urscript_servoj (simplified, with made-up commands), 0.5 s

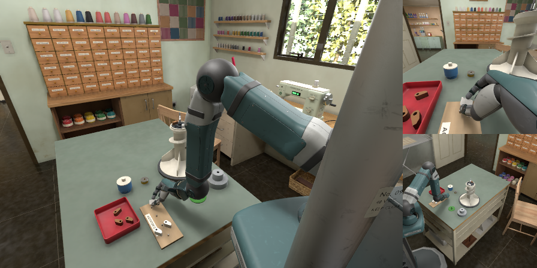R joints -43 58 120 -52 54, 431 400 32, -1 66 -76, 100 6 4, 7, tips 15 31 124, 16 62 124, 6 43 74. Torso joints 694. Base. Camera -176 328 635, 87 -16 -46, -17 -99 2
servoj([-0.7569, 1.0039, 2.0920, -0.9038, 0.9342])
rq_move(237)
set_thumb([0.015, 0.031, 0.124])
set_index([0.016, 0.062, 0.124])
set_middle([0.006, 0.043, 0.074])
set_torso([0.694])
set_base([0.000, 0.000, 0.0000])

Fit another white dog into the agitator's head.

servoj([-0.7578, 1.0116, 2.0861, -0.9037, 0.9349])
rq_move(226)
set_thumb([0.015, 0.028, 0.124])
set_index([0.014, 0.066, 0.126])
set_base([0.000, 0.000, 0.0003])
